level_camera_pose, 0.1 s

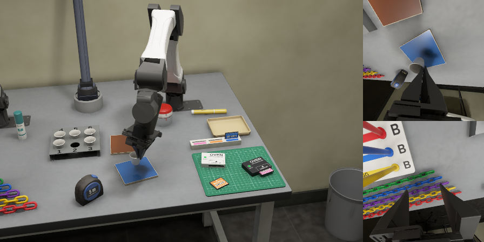R -543 733 1019, 2 100 7, 99 -3 17, 75. L -114 792 1087, -27 94 -22, 93 19 -33, 3. Camera 852, 0 53 85, 100 0 0
R364683505502600507599497517075 L471698522473594478593519467003

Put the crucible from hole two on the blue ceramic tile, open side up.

L471699522473594478593519467000
